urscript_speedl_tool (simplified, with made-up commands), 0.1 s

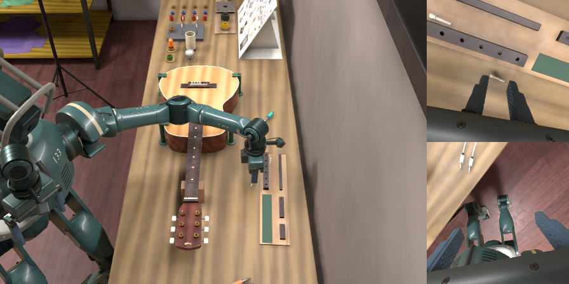R -429 980 752, 0 100 0, -61 0 -79, 110. L 109 1289 1176, 0 100 1, 3 1 -100, 30. Base. Camera 2132, -1 69 72, 100 2 0

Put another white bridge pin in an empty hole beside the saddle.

right: speedl(in_tool([0.000, 0.000, 0.000, 0.00, 0.00, 0.00]), a=5)
right: rq_move(0)
left: speedl(in_tool([0.006, -0.016, 0.000, 0.00, 0.07, -1.70]), a=5)
left: rq_move(216)
set_base([0.000, 0.000, 0.00])
